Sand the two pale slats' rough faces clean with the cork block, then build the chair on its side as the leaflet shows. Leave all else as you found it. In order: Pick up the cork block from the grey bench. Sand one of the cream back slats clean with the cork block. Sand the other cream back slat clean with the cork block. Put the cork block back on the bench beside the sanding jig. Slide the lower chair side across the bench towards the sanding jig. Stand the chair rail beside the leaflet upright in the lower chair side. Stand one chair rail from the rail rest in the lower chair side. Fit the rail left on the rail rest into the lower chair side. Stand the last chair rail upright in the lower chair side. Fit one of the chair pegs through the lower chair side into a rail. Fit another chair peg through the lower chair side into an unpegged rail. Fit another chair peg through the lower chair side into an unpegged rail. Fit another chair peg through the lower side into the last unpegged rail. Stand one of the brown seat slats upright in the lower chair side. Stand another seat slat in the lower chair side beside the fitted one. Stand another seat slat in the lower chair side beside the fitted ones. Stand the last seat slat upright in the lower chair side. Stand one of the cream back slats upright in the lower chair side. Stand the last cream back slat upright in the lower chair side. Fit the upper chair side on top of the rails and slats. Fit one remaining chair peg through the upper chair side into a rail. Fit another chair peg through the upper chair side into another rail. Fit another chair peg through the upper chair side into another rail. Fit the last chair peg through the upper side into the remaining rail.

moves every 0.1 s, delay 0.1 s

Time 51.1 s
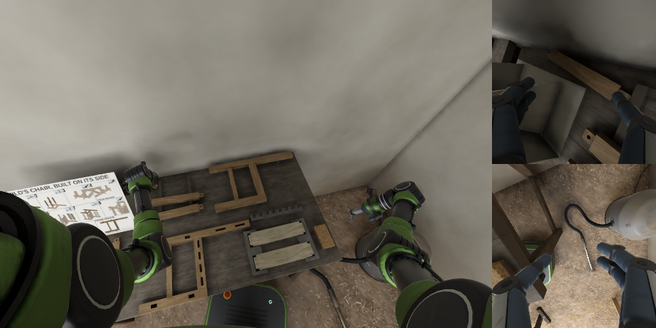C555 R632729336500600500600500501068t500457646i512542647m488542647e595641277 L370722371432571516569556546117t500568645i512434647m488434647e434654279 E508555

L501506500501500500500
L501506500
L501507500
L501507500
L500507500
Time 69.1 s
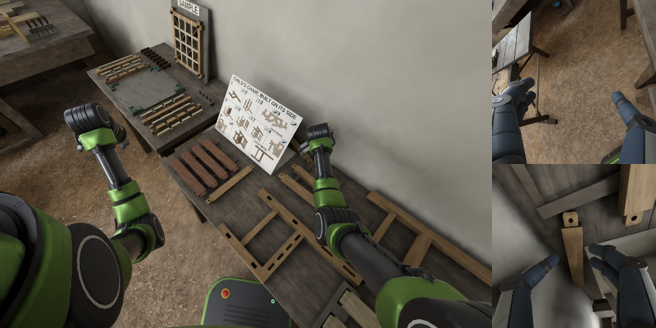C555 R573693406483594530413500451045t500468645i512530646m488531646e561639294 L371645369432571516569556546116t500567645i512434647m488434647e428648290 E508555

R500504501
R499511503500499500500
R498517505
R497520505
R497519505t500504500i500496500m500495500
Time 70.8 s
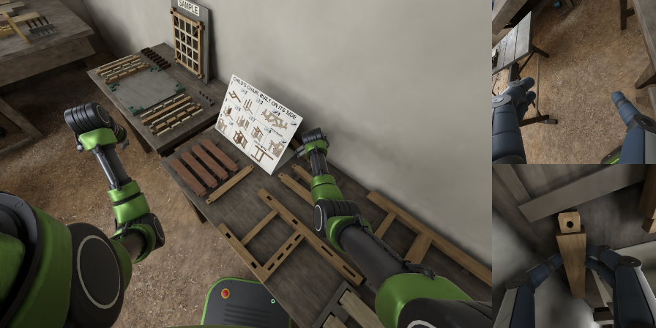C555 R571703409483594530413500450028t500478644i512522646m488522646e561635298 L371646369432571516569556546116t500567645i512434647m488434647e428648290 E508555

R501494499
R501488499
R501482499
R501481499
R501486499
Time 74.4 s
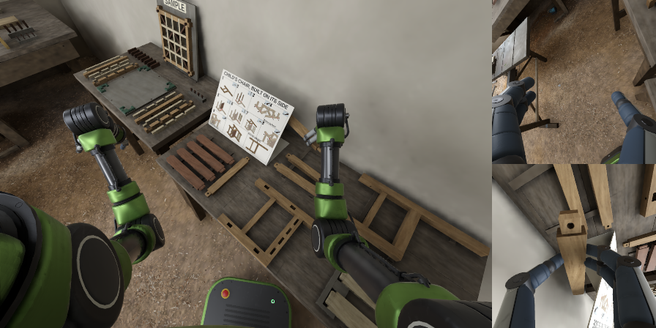C555 R569659391483594530413500450027t500478644i512522646m488522646e559644287 L371645368432571516569556546116t500567645i512434647m488434647e428648289 E508555

B441530453
B441530452
B443529453
B446527456
B452524460
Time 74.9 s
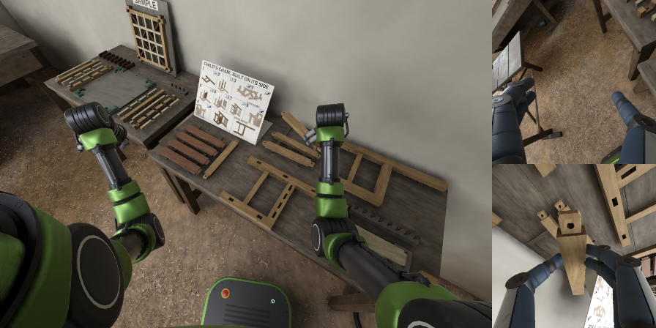C555 R569659392483594530413500450027t500478644i512522646m488522646e560643289 L371645369432571516569556546116t500567645i512434647m488434647e428648290 E508555

B460519467
B470514475
B480509484
hold
hold
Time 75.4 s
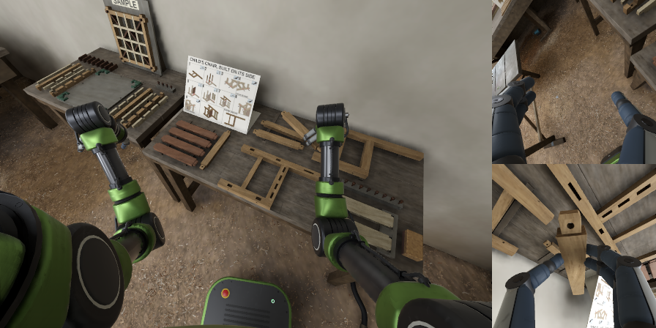C555 R569659393483594530413500450027t500478644i512522646m488522646e561643290 L372645370432571516569555546116t500567645i512434647m488434647e429648292 E508555

hold
hold
hold
hold
hold
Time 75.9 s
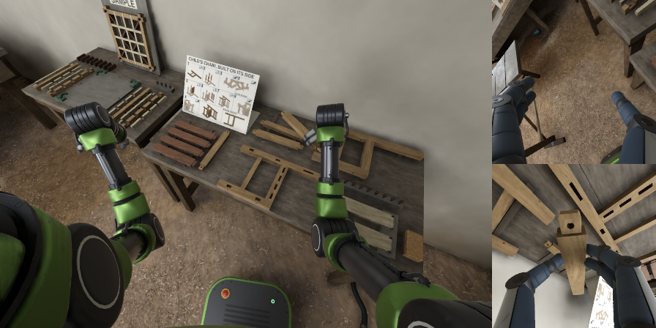C555 R569659392483594530413500450027t500478644i512522646m488522646e560643288 L371645368432571516569556546116t500567645i512434647m488434647e428648290 E508555

hold
hold
hold
hold
hold
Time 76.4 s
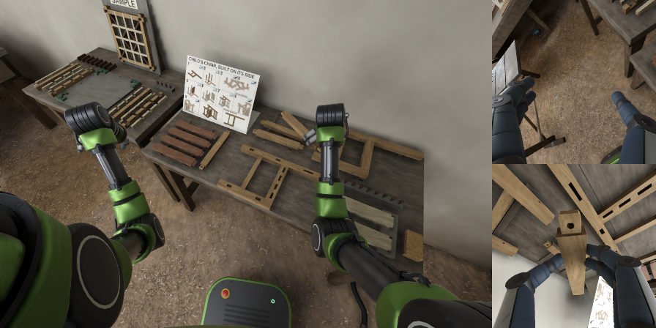C555 R569660392483594529413500450027t500478644i512522646m488522646e560643288 L371646369432571516569556546116t500567645i512434647m488434647e428648290 E508555

hold
R491498502505505505500
R482497506510509510500
R474497508514513514500
R472497509514513515500
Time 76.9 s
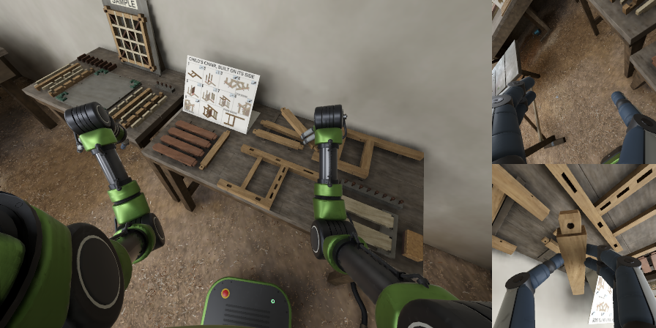C555 R563659394477588541409495459027t500478644i512522646m488522646e559645286 L371646369432571516569556546116t500567645i512434647m488434647e428648290 E508555

R471496509514513515500
R471496509514513516500
R471496508514513516500
R472496509514513517500
R472496508514513517500
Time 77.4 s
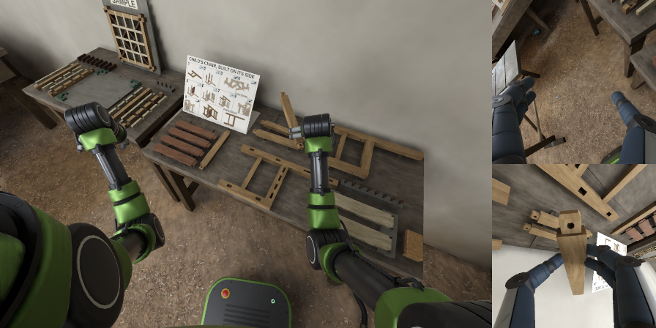C555 R550657399468571563405480475027t500478644i512522646m488522646e556648281 L371646369432571516569556546116t500567645i512434647m488434647e428648290 E508555

R472496509514513517500
R472496508513513518500
R472496508512512518500
R472496508512512518500
R473496507512512518500t500527489i500475490
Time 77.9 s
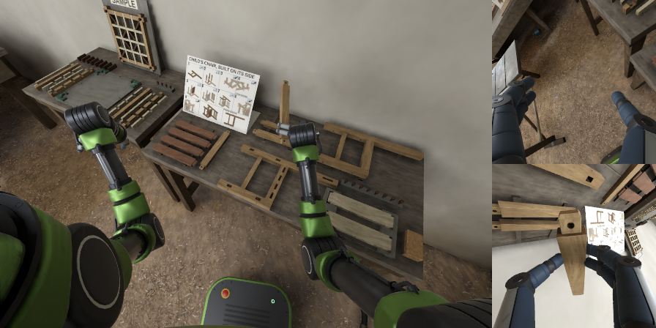C555 R539656403466552578409461486027t500478644i512522646m488522646e552650276 L371646369432571516569556546116t500567645i512434647m488434647e428648290 E508555

R474496507512512519500
R474496507512511519500
R475496507512511520500
R475496506511511520500
R476496506511511520500
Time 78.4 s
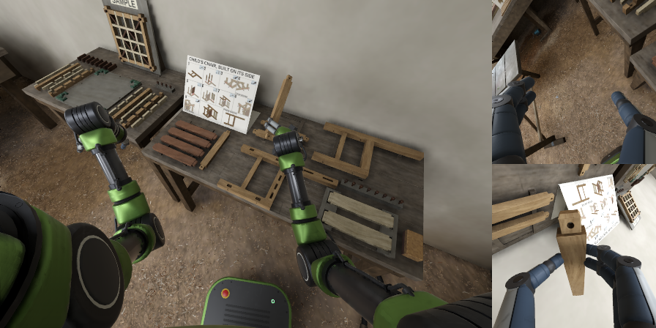C555 R528654407469528591421439493027t500477644i512522646m488522646e549651274 L371646369432571516569556546116t500567645i512434647m488434647e428648290 E508555

R477496505510511520500
R478496505510510520500
R480496505510510521500
R481496504509510521500
R482495504509510521500
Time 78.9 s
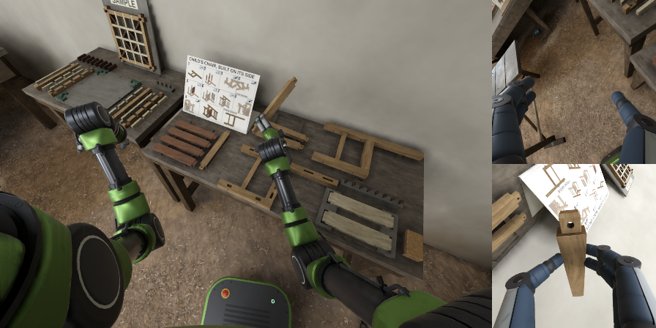C555 R518652410479507598442419494027t500477644i512522646m488522646e546650273 L371646369432571516569556546116t500567645i512434647m488434647e428648290 E508555

R482495503509510521500
R483495503508509521500
R485495502508509521500
R486496501507509521500
R487496501507509522500
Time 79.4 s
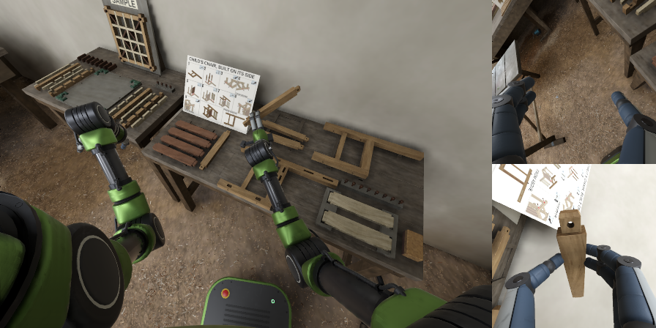C555 R511650412494491599469406490027t500477644i512522646m488522646e542649275 L371646369432571516569556546116t500567645i512434647m488434647e429648290 E508555

R488495500507508522500
R490495500507508522500
R491495499506508522500
R492496499505508522500
R493495499505508523500
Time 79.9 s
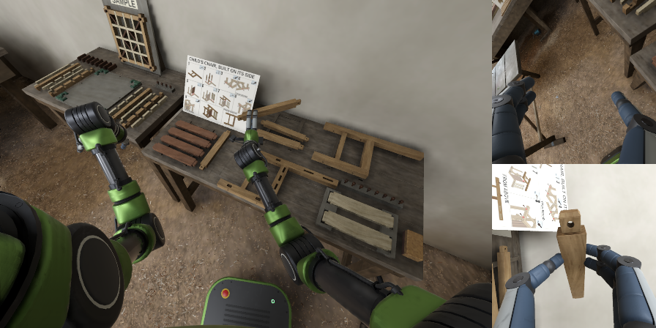C555 R507648412512483598502402483027t500477644i512522646m488522646e538648276 L371646369432571516569556546116t500567645i512434647m488434647e429648290 E508555

R495495498505508523500
R495495498505507523500
R496496497504507523500
R497496497504507523500
R498496496504507523500
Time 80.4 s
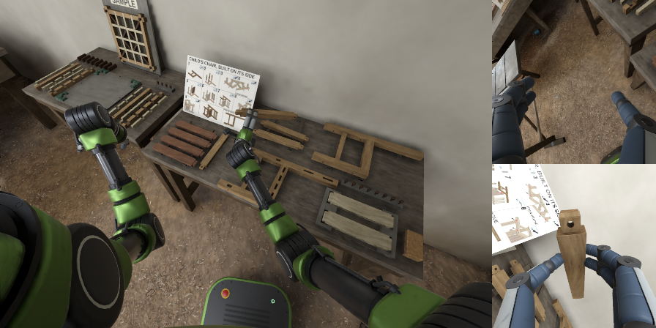C555 R505647412527484595530408475027t500477644i512522646m488522646e536646278 L371646369432571516569556546116t500567645i512434647m488434647e429648290 E508555

R499495496504507523500
R499495496503506523500
R500495497502506524500
R501496496502506524500
R501496496502506524500
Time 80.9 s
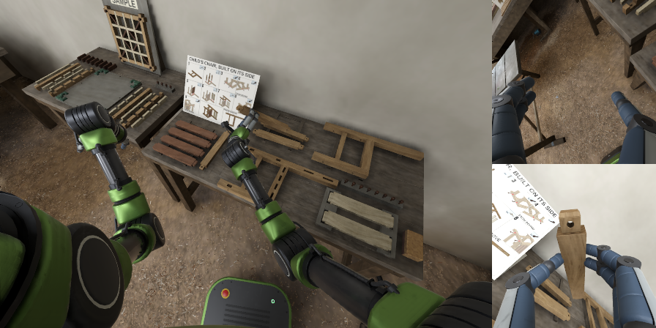C555 R505646411541492591557424468027t500477644i512522646m488522646e534645279 L371646369432571516569556546116t500567645i512434647m488434647e429648290 E508555

R502496496502506523500
R502495496501506523500
R502495496501505524500
R502496496500505524500
R502496497500505524500
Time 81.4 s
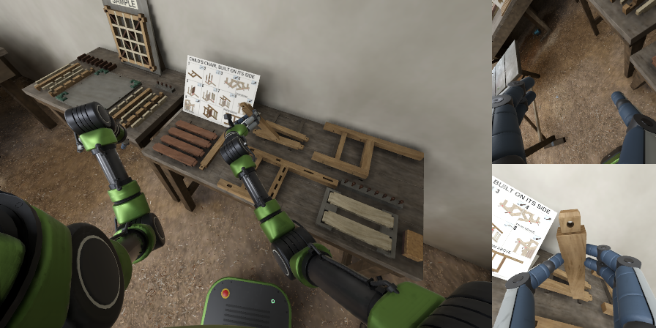C555 R505645409549507587577448461027t500477644i512522646m488522646e534645279 L371646369432571516569556546116t500567645i512434647m488434647e429648290 E508555

R503496497500505524500
R503496497500505524500
R503497497499504524500
R502497498499504524500
R502498498498504524500
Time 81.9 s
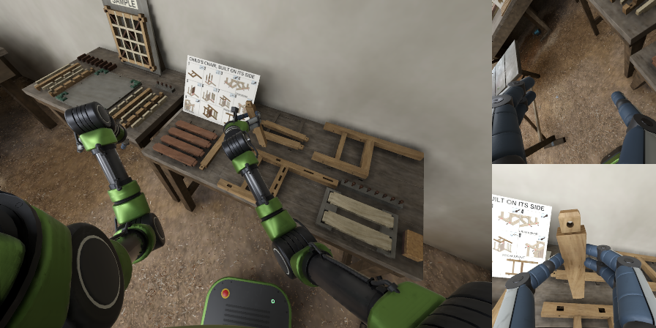C555 R506645408549526583587477456027t500477644i512522646m488522646e535645280 L371646369432571516569556546116t500567645i512434647m488434647e429648290 E508555

R502501498498503522500
R502505498498503519500
R501505498499502513500
R501502499
hold
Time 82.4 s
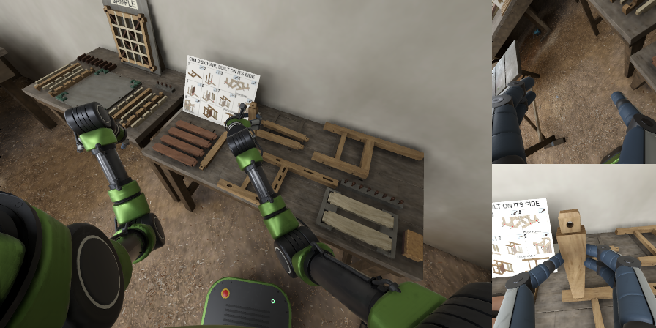C555 R506646408544540581588498453027t500477644i512522646m488522646e535645280 L371646369432571516569556546116t500567645i512434647m488434647e429648290 E508555

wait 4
R502499498
hold
hold
hold
R501501499502499499500
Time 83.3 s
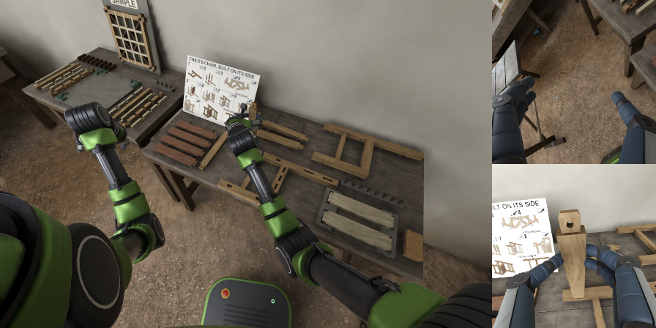C555 R506646408544540581588498453027t500477644i512522646m488522646e536645280 L371646369432571516569556546116t500567645i512434647m488434647e429648290 E508555

R501502499504499499500
R501502499504499499500
hold
hold
R501499498
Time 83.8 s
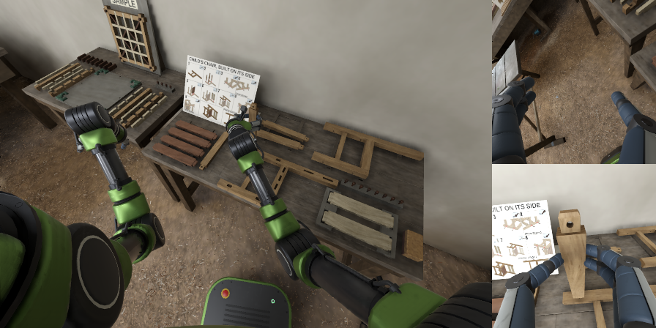C555 R507647408543536583589499454027t500477644i512522646m488522646e536646279 L371646369432571516569556546116t500567645i512434647m488434647e429648290 E508555

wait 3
R501498499501500499500
R501498500
hold
hold
Rt500526490i500475489
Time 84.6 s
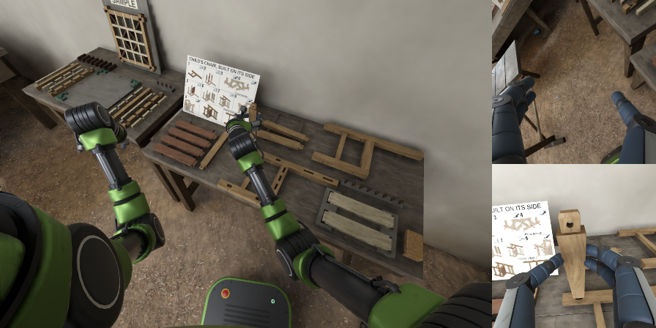C555 R507647409544535583589499454027t500477644i512522646m488522646e536646279 L371646369432571516569556546116t500567645i512434647m488434647e429648290 E508555

hold
hold
hold
R501500498t500528489
R501502498
R501504498
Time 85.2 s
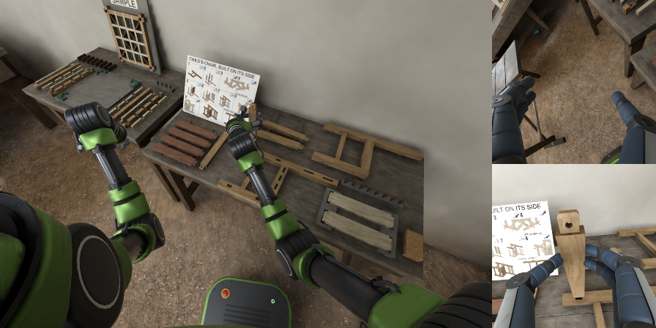C555 R507647408544535583589499454027t500477645i512521645m488521646e536646278 L371646369432571516569556546116t500567645i512434647m488434647e429648290 E508555

R501505498
R501506499
R501506499
R501508499
R501510499
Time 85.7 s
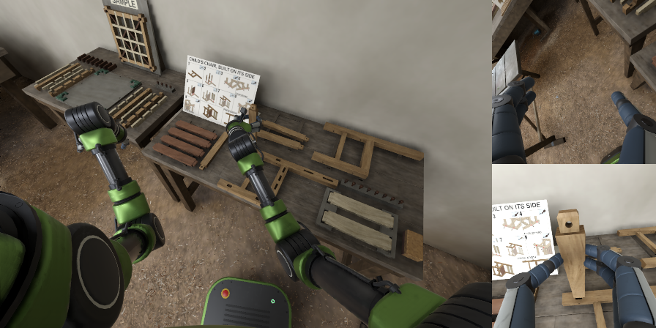C555 R507649409544534583589499454027t500477645i512521645m488521646e537646279 L371645369432571516569555546116t500567645i512434647m488434647e429648290 E508555

R501499499
hold
hold
hold
hold
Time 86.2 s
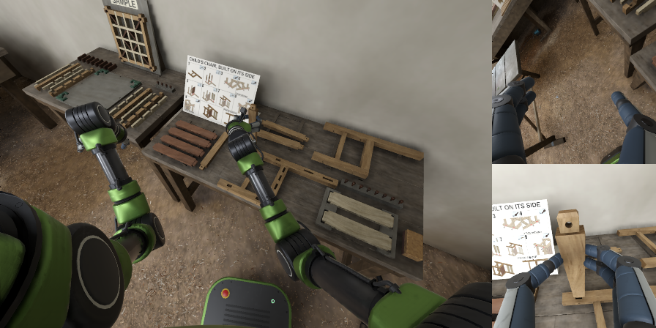C555 R506648409544535583589499454027t500477645i512521645m488521646e536646278 L371646369432571516569556546116t500567645i512434647m488434647e429648290 E508555

hold
R501497498
R502495498500501501500
hold
R501495499
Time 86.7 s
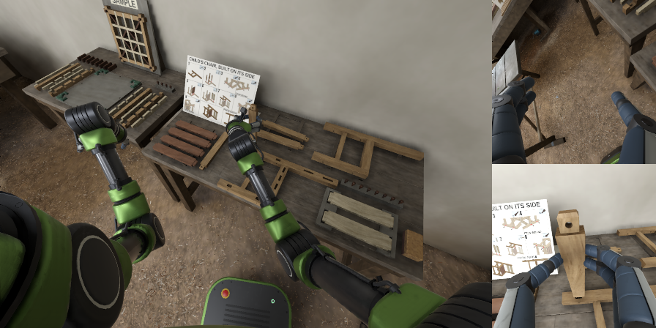C555 R507648408544535583589499454027t500477645i512521645m488521646e536646278 L371646369432571516569556546116t500567645i512434647m488434647e429648290 E508555

hold
hold
hold
hold
R501499498501499500500
R502499498501497501500
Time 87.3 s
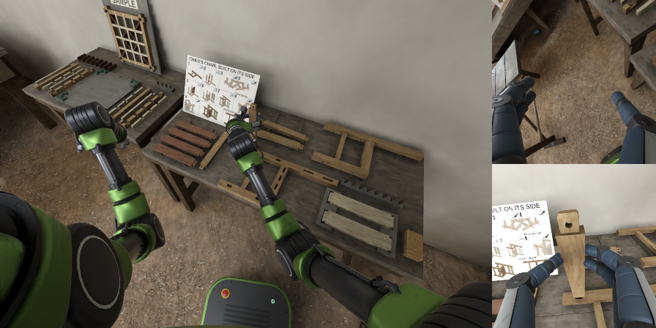C555 R507647408544535583588499453027t500477645i512521645m488521646e536646278 L371646369432571516569556546116t500567645i512434647m488434647e429648290 E508555

R502500498500497501500
R502502499
R501505499500499500500
R500507499500499500500
R500506499
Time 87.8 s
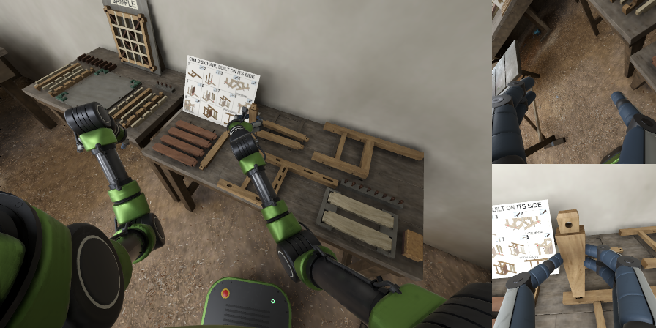C555 R507649408541536584590500456027t500477645i512521645m488521646e537647278 L371646369432571516569556546116t500567645i512434647m488434647e429648290 E508555

R501506498
R501506498
R501506498
R501506499
R501507499
